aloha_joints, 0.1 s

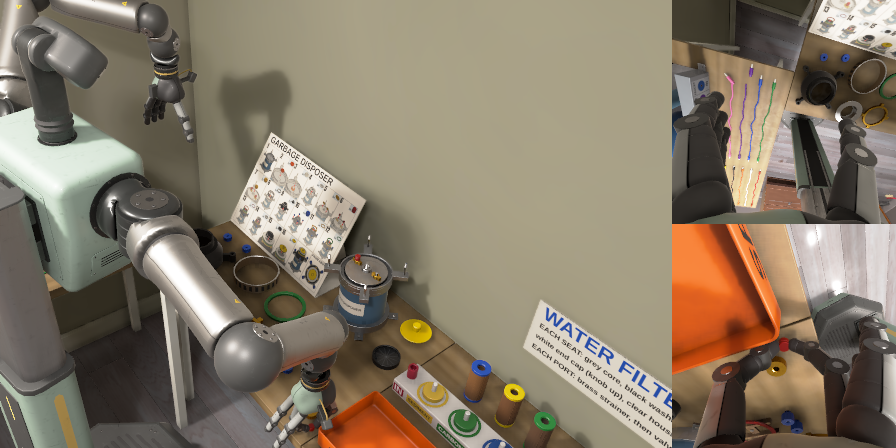R joints 85 108 -120 120 -57 -15 -57, 225 -517 21, 1 0 -100, -89 45 -1, 8, tips 0 -14 144, 23 88 141, 0 12 146, -23 89 140. L joints 140 40 -126 114 -75 33 -114, 477 235 348, 0 0 -100, 0 -100 0, 126, tips 0 76 145, 23 -74 147, 0 -74 147, -23 -74 147. Torso joints 775. Base. Camera -437 -1033 1201, 64 48 -60, 64 -76 7
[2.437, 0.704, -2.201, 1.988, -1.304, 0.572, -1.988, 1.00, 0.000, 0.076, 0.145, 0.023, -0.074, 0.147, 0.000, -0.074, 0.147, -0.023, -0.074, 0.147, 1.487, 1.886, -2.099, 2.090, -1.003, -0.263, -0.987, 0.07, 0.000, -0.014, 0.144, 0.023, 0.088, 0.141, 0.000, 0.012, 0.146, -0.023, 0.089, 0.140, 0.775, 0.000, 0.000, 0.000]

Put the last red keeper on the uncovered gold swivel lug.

[2.438, 0.705, -2.201, 1.988, -1.304, 0.572, -1.988, 1.00, 0.000, 0.076, 0.145, 0.023, -0.074, 0.147, 0.000, -0.074, 0.147, -0.023, -0.074, 0.147, 1.526, 1.917, -2.052, 2.126, -1.095, -0.252, -0.953, 0.00, 0.000, -0.004, 0.140, 0.023, 0.084, 0.143, 0.000, -0.003, 0.139, -0.023, 0.085, 0.143, 0.775, 0.000, 0.000, 0.000]
